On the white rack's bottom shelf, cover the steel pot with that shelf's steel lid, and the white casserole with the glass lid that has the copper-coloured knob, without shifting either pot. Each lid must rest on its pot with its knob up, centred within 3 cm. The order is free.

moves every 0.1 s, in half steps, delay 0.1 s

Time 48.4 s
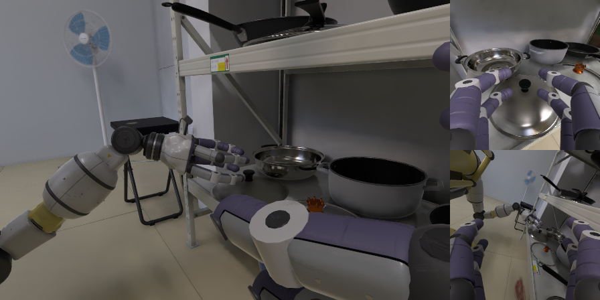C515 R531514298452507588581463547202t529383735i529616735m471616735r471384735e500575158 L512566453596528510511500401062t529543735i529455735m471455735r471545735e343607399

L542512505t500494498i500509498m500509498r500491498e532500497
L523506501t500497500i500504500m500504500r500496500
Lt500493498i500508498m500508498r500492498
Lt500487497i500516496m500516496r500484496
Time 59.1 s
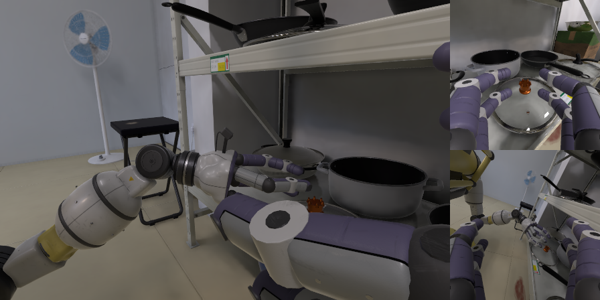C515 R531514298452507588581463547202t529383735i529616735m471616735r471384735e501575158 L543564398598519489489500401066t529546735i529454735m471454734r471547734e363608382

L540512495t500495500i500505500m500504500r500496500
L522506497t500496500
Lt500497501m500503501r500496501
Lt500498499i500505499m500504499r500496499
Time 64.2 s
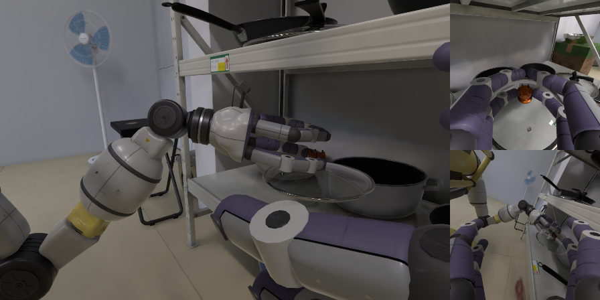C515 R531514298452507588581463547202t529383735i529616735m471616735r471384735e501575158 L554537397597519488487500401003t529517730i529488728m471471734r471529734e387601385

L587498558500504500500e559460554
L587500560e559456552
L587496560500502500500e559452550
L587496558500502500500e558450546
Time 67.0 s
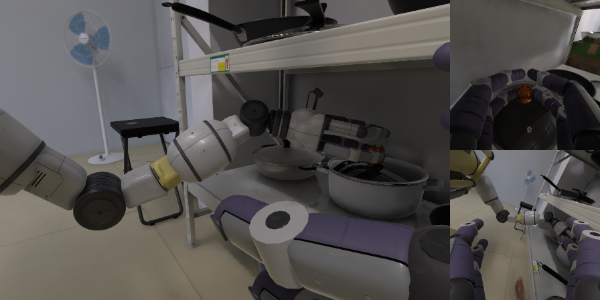C515 R531514298453507588581463547202t529383735i529616735m471616735r471384735e500575158 L603544427596519479479500402003t529517730i529488728m471471734r471529734e419573412

Lt500520504i500475506m500491501r500509501
Li500482504m500490501r500510501
L500498500
Li500497500m500497500r500502500
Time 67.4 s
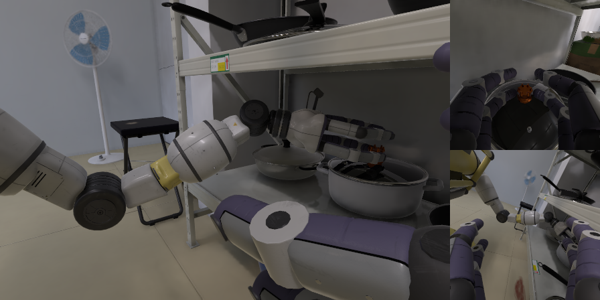C515 R531514298453507588581463547202t529383735i529616735m471616735r471384735e500575158 L603544427596519479479500402047t529537734i529464735m471464734r471537735e419573412

hold
L500498500
L500496500
hold
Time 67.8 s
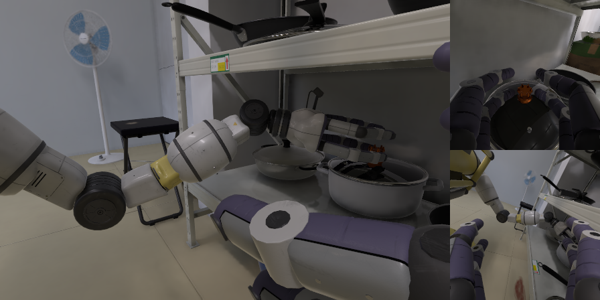C515 R531514298453507588581463547202t529383735i529616735m471616735r471384735e500575158 L603544427596519479479500402051t529539735i529462735m471461734r471539735e419573412

hold
hold
L484500504t500512500i500488500m500489500r500511500
L464498506t500519500i500481500m500481500r500519500
L440496505i500483500e461532499
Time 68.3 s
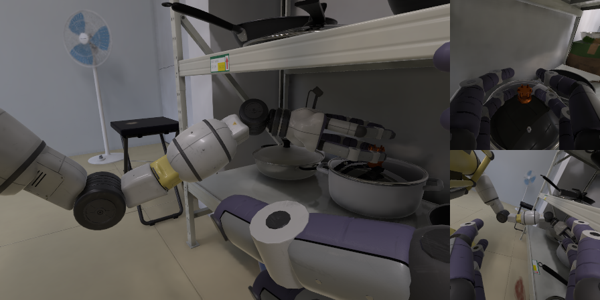C515 R531514298453507588581463546202t529383735i529616735m471616735r471384735e500575158 L602543428596519479479500402057t529542735i529459735m471459734r471541735e418574412

L424494499e450542495
L411496487r500503500e439550491
L409500471e433550486
L405498462e432550480
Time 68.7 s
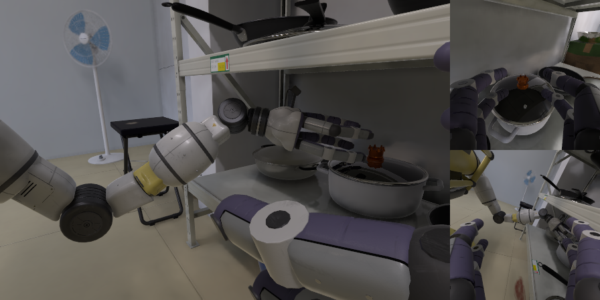C515 R531514298453507588581463546202t529383735i529616735m471616735r471384735e500575158 L586542428596520480480500402089t529557735i529443735m471442734r471557735e407583411

L404498458e432546480
L408502457e432542480
L411500459e434536482
L422500462e442530487
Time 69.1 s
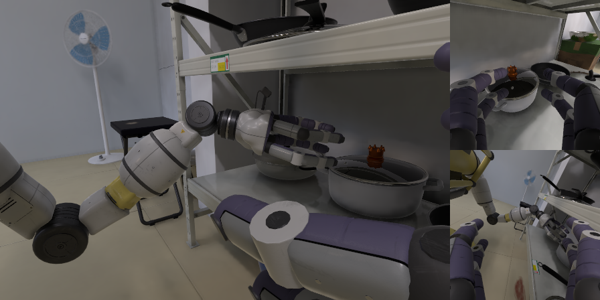C515 R531514298453507588581463546202t529383735i529616735m471616735r471384735e500575158 L565542420596519481481501402089t529557735i529443735m471442734r471557735e392594406

L433500468e451524491
L452500476
L465500483
L481500490
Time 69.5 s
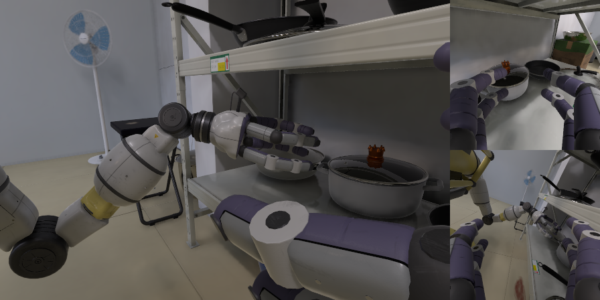C515 R531514298453507588581463546202t529383735i529616735m471616735r471384735e500575158 L550542413596519481480501402089t529557735i529443735m471442734r471557735e381600402

hold
hold
hold
hold
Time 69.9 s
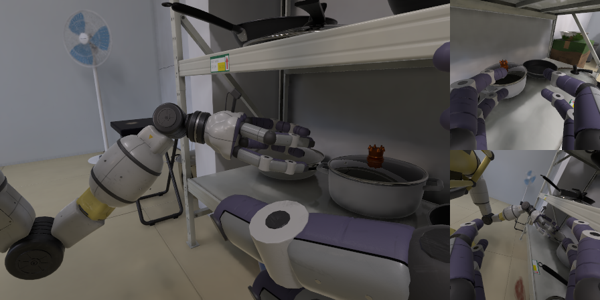C515 R531514298453507588581463546202t529383735i529616735m471616735r471384735e500575158 L547542412596519479479500402089t529557735i529443735m471442734r471557735e379600402

hold
hold
L500502502
hold
hold
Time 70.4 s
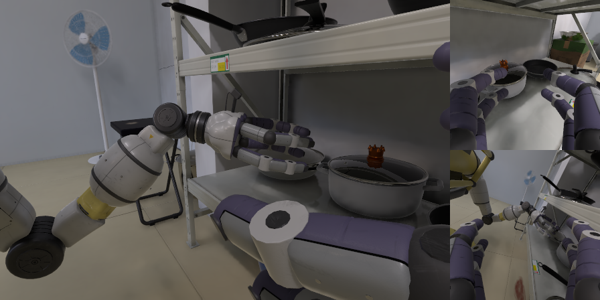C515 R531514298453507588581463547202t529383735i529616735m471616735r471384735e500575158 L547542412596519479479500402089t529557735i529443735m471442734r471557735e379600402

hold
hold
hold
hold
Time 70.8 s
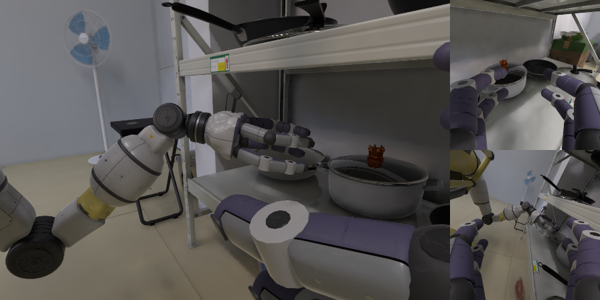C515 R531514298453507588581463547202t529383735i529616735m471616735r471384735e500575158 L547542412596519479479500402089t529557735i529443735m471442734r471557735e379600403

hold
hold
hold
hold
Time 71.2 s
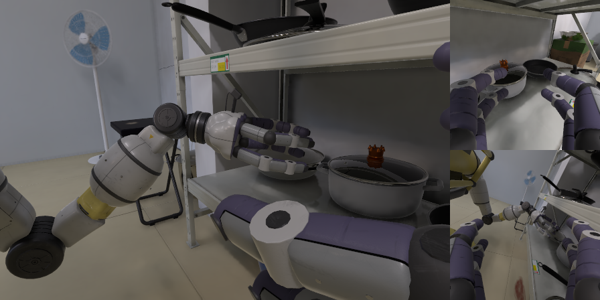C515 R531514298453507588581463547202t529383735i529616735m471616735r471384735e500575158 L547542412596519479479500402089t529557735i529443735m471442734r471557735e379600402

done
